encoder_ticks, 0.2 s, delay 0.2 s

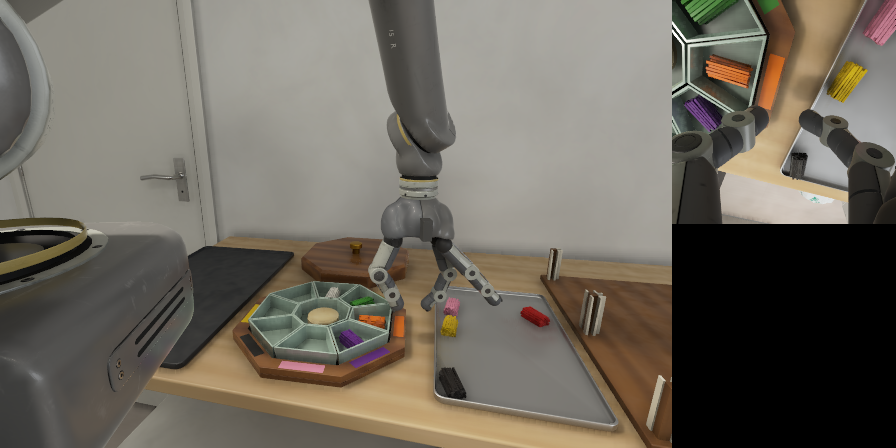R joints 56 39 13 111 -25 37 46, 409 -357 901, -1 1 -100, 2 -100 -1, 29, tips 0 -27 176, 30 125 157, 0 25 178, -30 124 157. Torso joints 833. Base. Camera -155 -222 1193, 96 -1 -27, -2 -100 -2
2688,2493,2193,3314,1766,2474,2575,29,0,-27,176,30,125,157,0,25,178,-30,124,157,833,0,0,2048

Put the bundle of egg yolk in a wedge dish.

2626,2614,2102,3067,1787,2673,2688,29,0,-27,176,30,125,157,0,25,178,-30,124,158,833,0,0,2048
